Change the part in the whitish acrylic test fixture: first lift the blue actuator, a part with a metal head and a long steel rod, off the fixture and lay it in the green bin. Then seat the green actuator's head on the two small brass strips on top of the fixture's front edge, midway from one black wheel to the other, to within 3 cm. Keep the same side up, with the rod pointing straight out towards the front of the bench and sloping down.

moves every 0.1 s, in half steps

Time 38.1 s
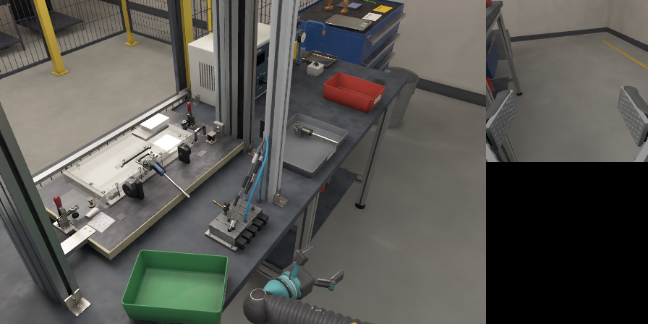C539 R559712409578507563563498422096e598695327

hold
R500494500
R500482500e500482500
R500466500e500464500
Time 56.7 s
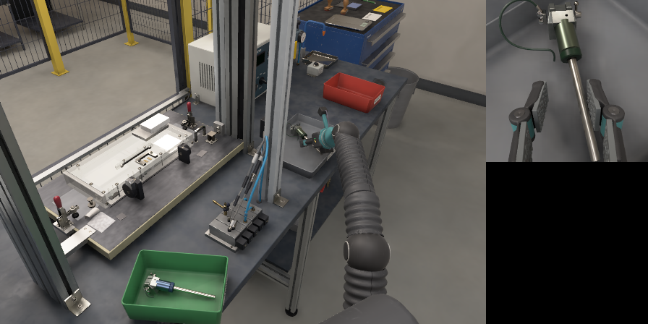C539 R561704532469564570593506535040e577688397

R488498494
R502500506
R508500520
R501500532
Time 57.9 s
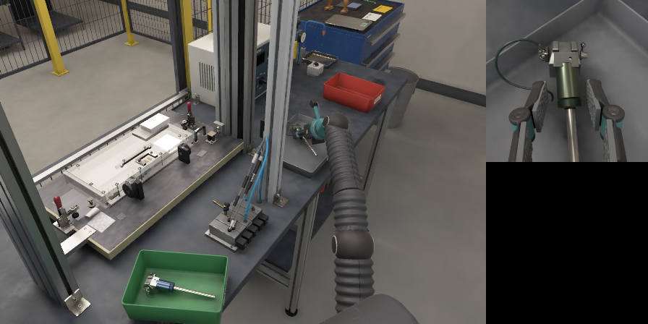C539 R557704544469564570593507535040e575702414

R500500500500500500460
hold
hold
hold
hold
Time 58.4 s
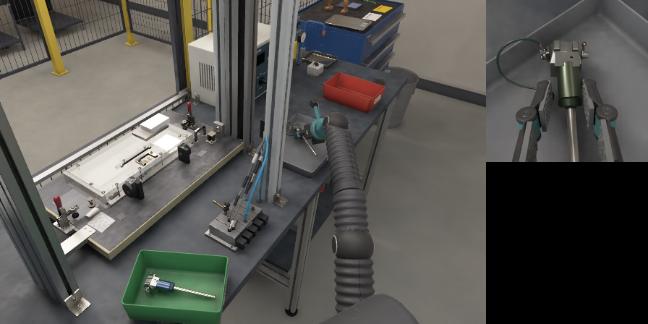C539 R557704544469564570593507535023e575702414

hold
hold
hold
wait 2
R496482488500498500500
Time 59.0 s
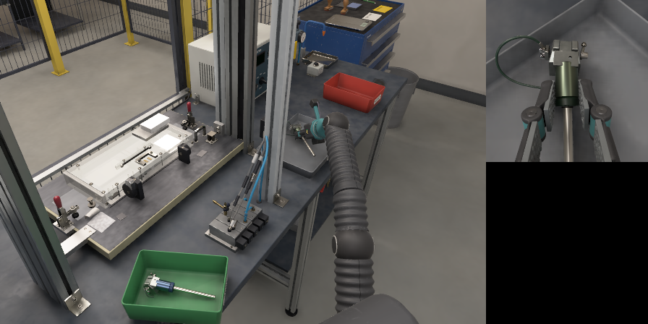C539 R557704544469564570593507535023e575702414

R491460472
R491434446504492500500
R496424426504486502500
R506420408506480502500
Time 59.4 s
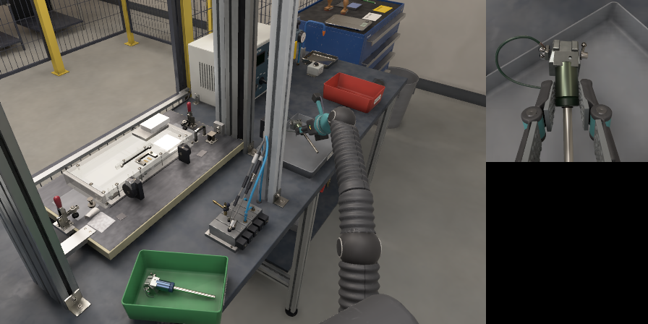C539 R556690532464562569591506542023e576694405

R514426396506474502500
R520430386508472500500
R523438381506470500500
R519444380506470500500
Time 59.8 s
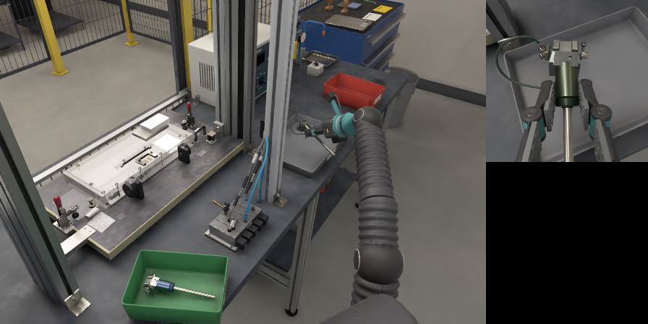C539 R560677508450559564580503560023e580681385

R515448380504472500500
R507450376504474498500
R503452374502474496500
R495454374502474494500
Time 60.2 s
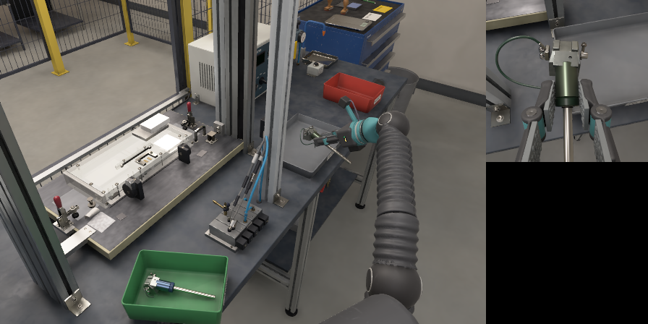C539 R562667482440558555568500574023e581674366

R485456374502476494500
R473458377502478496500
R461458379502478498500
R448458387502478498500
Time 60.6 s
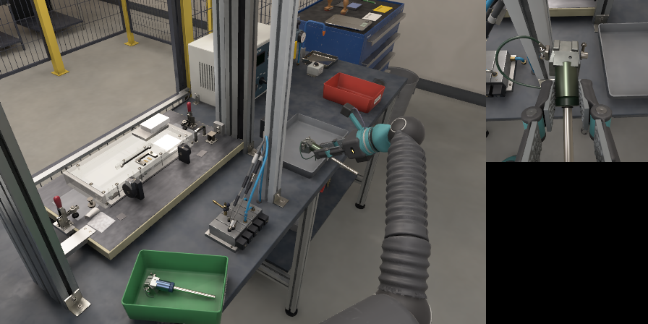C539 R555658457434558547555496583023e578671348

R432460393502480498500
R412464410502482500500
R394470426502486502500
R381480455500488502500
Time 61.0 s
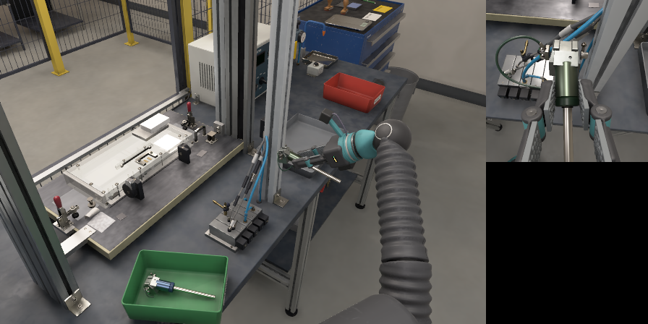C539 R536651439429558540546494589023e576670335

R373488475498492500500
R370500501
R368506517496498500500
R371514533496500500500
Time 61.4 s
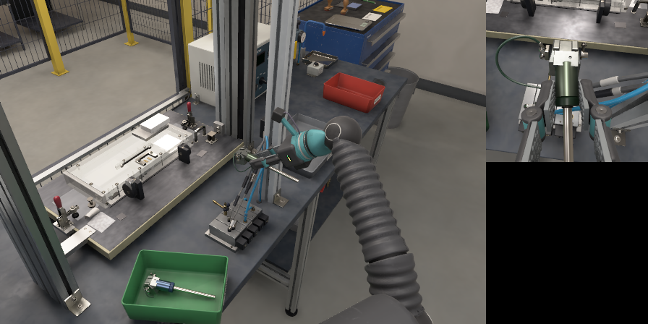C539 R509652439429560537544496590023e576670339

R375520543498502502500
R377524549502504504500
R379528553504504506500
R381530557506506510500
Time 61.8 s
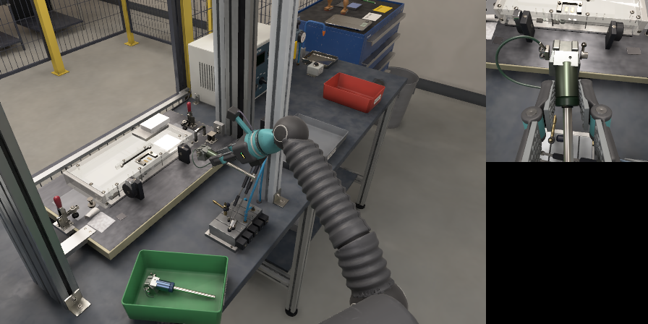C539 R487656447429559539545496589023e569671352

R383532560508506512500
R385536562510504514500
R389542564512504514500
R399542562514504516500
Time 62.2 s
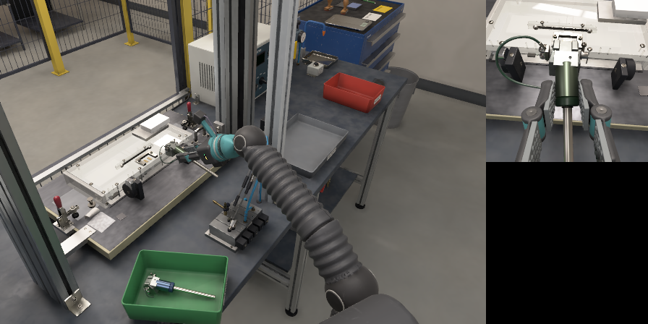C539 R461665461426549546549494587023e559674363

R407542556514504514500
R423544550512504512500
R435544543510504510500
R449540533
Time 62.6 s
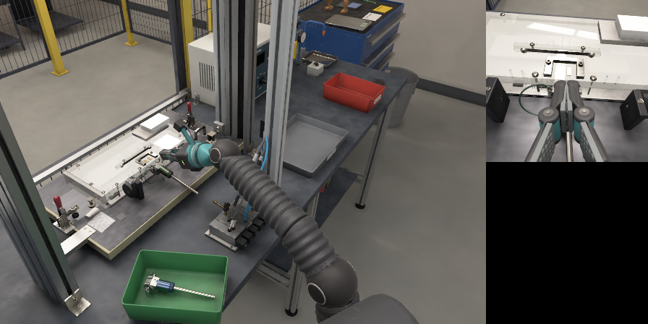C539 R447673470424540551552491585000e550678370

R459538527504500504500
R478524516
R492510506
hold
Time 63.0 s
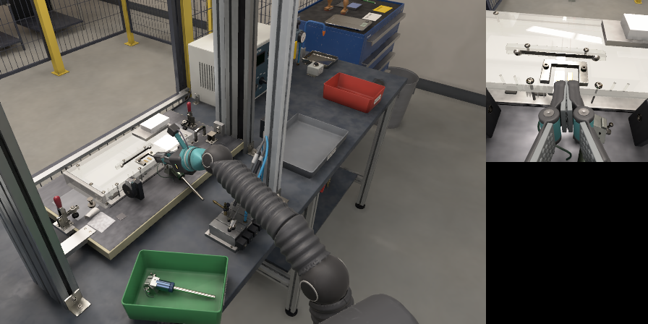C539 R441678473423538551552490585000e547680373

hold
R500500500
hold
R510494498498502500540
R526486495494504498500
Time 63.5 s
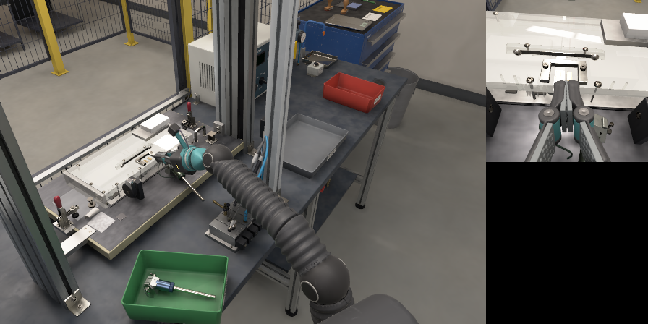C539 R443677473423538552553491585000e547680372

R548484491482510496500
R566498489466518493500
R570512487462522491500
R560526489466522491500
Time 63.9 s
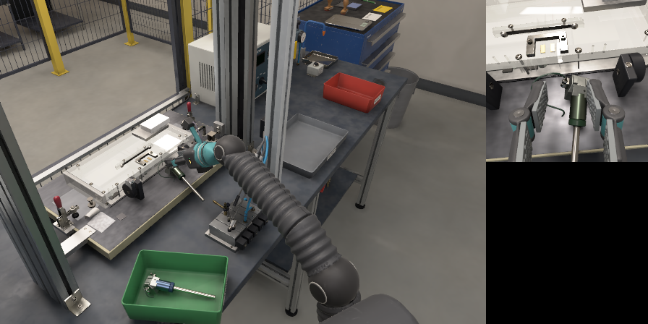C539 R456678471432553551563506578040e551678370

R542534493474516495500
R524534495484510496500
R510524498
R502512498498502498500
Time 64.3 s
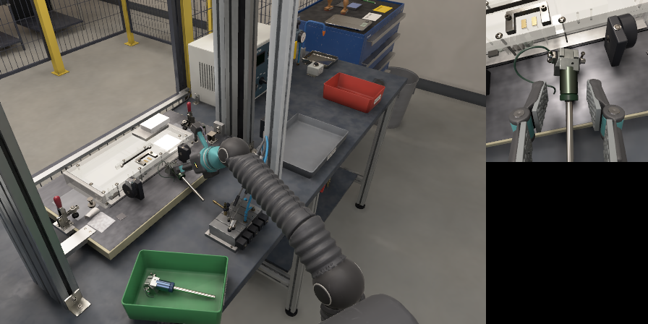C539 R460684470437560549568512573040e553677368

hold
hold
hold
R494510504498500502496
R488520508496500504500
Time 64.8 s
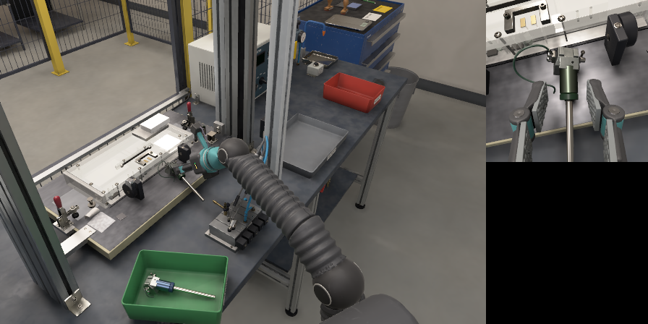C539 R460684470437560549568513572040e553677368

R486528510496502504500
R488526508498502504500
R490524506
R494522504
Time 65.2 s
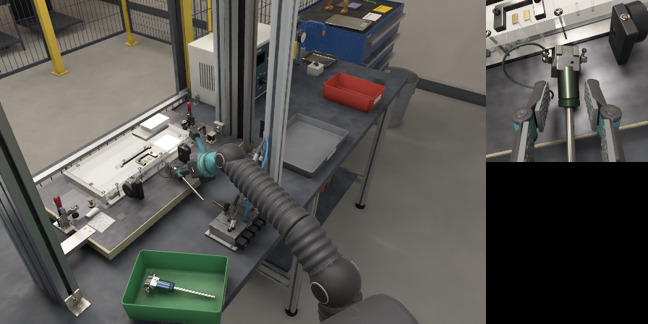C539 R457690472436559549568516571036e552678370

R496516502
R496510502
R498504502
R500502502
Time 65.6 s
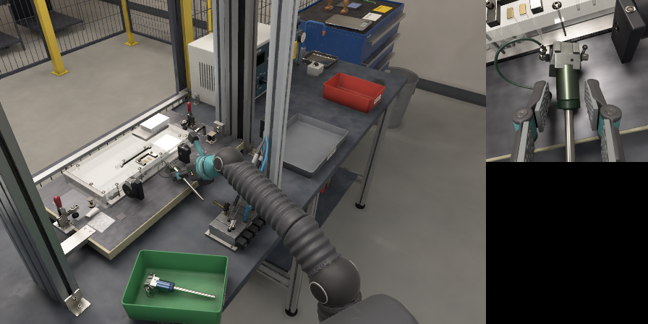C539 R456693473436559549568516571036e552678370

R502500500500500500464
R500500500
hold
hold
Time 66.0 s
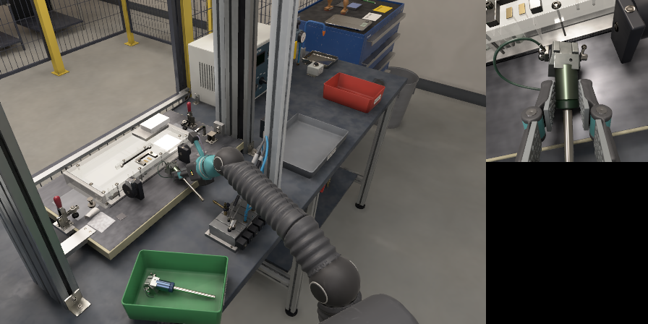C539 R456693473436559549568516571023e552678370

hold
hold
hold
hold
R498482500502498500500
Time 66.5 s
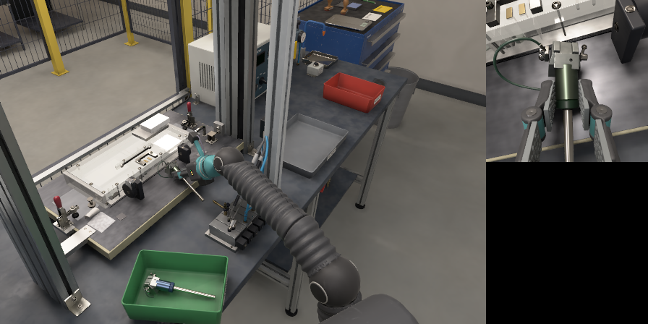C539 R456693473436559548568516572023e552678370

R492462500506496500500
R480444498518492498500
R466440499530488495500
R456444499536486493500
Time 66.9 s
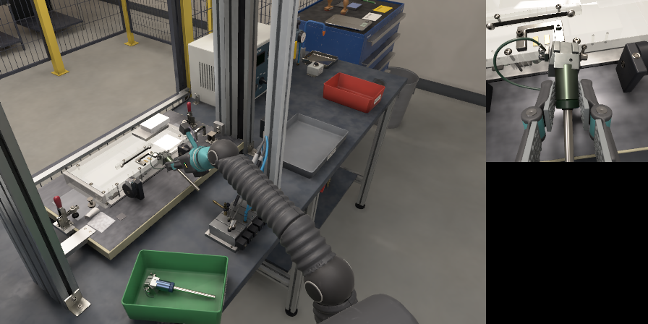C539 R451681473434553552563502577023e549679371

R450456501538486493500
R452478505532488493500
R458494509524492495500
R470502511516496498500
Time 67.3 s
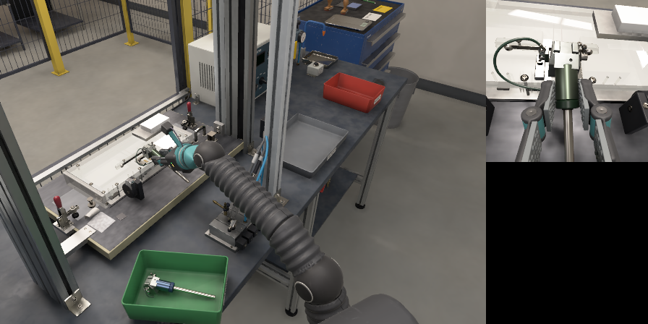C539 R441678474432545558557483580023e544681373

R480506506508498500500
R492504504
hold
hold
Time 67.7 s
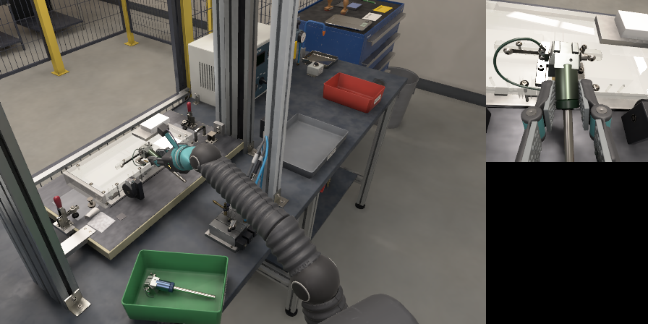C539 R439679475432544558557482580023e543682374

hold
R502508498
R502516498
R502518498
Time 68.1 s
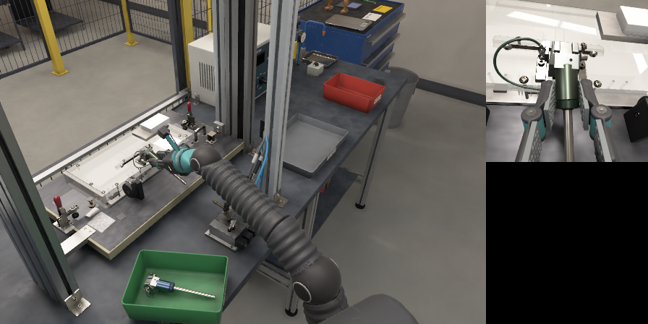C539 R440681474432544558557482580023e543682373

R502514498
R502510500
R500510500
hold
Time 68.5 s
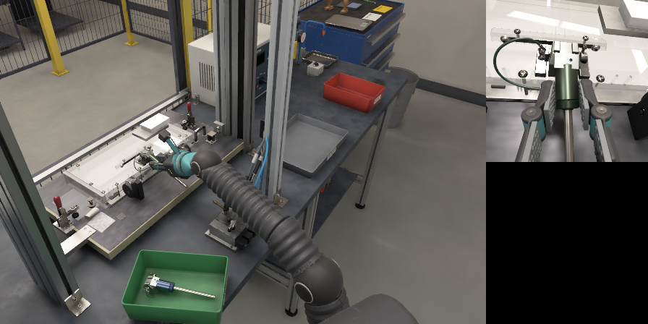C539 R440683474431544558557482580023e544681373

hold
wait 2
R502500500500500500517
hold
hold
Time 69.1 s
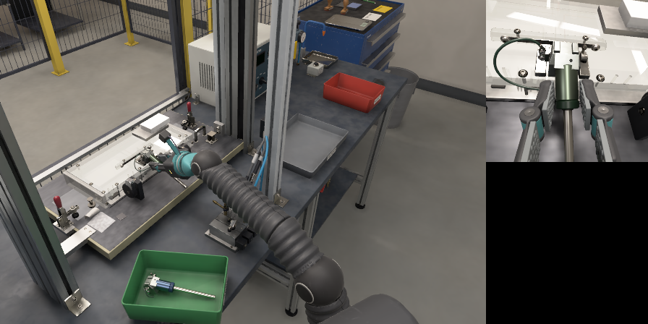C539 R440683474431543558557482580026e544681372

hold
hold
hold
R502496498
R510484490
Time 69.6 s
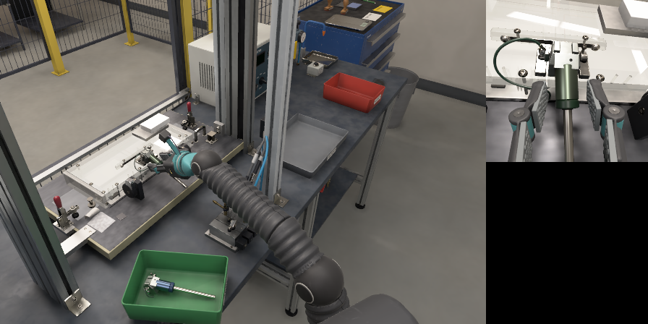C539 R440683474431544558557482580040e544681372

R520470482498500498500
R531454473496500494500
R539444467494500492500
R539442465492500490500
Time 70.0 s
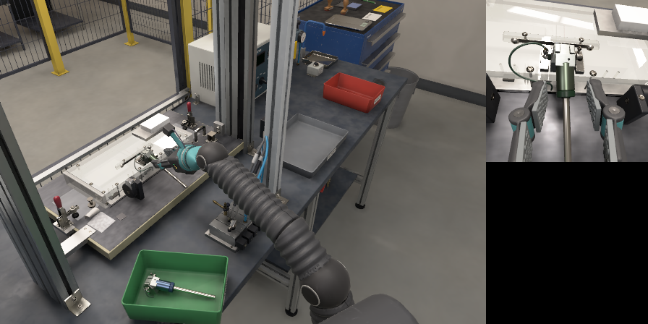C539 R446674469433547557556482581040e547679369

R535448469492500490500
R529456475492500490500
R526462477492500492500
R520474484494500492500
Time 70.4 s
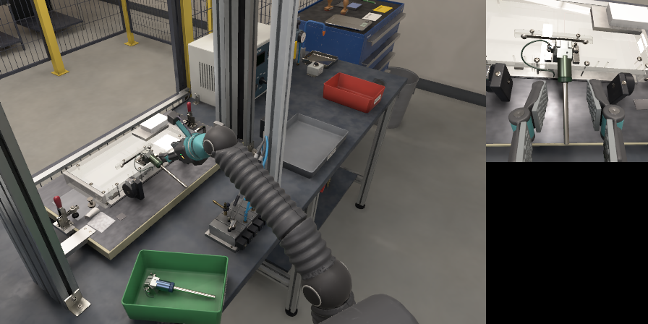C539 R452665463436555554555483582040e547679370

R516480488496498494500
R508490494
hold
hold
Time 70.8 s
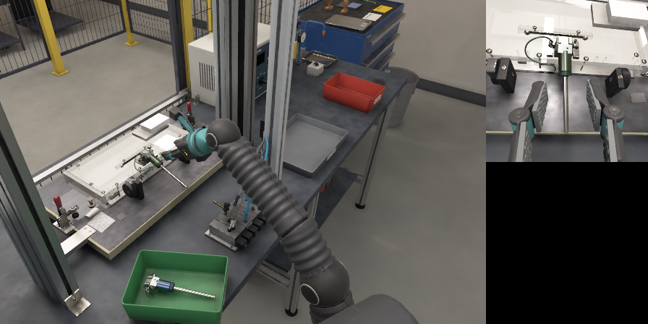C539 R455662462437557553554483582040e547679371

hold
hold
hold
hold
hold
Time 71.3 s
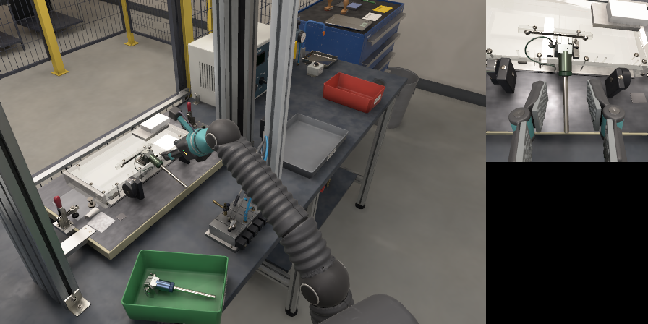C539 R455662462437557553554483582040e547679371

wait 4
R500498500
hold
hold
hold
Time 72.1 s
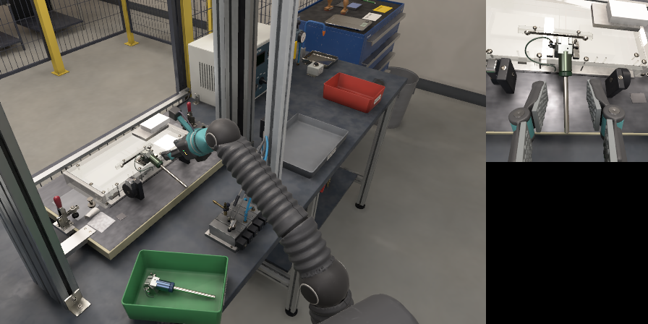C539 R454662462437557553554483582040e547680371

hold
hold
hold
hold
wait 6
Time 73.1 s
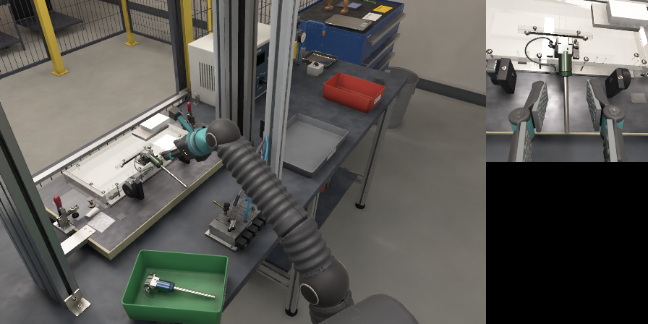C539 R454662462437557553554483582040e547680371

hold
hold
hold
hold
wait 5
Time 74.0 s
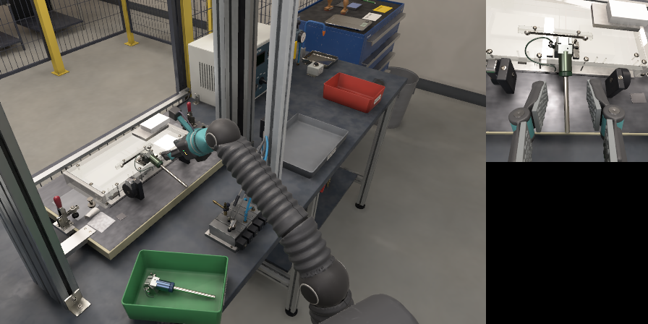C539 R454662462437557553554483582040e547680371

hold
hold
hold
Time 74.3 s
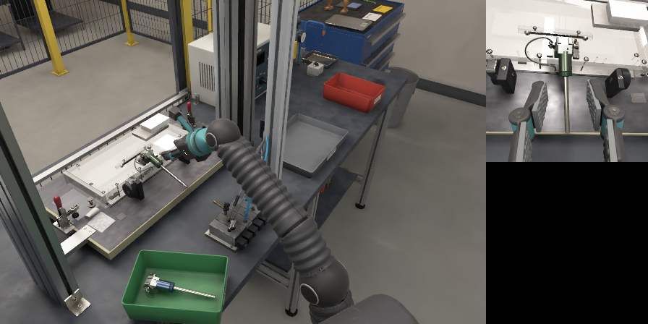C539 R454662462437557553554483582040e547680371

hold
hold
hold
hold
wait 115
done
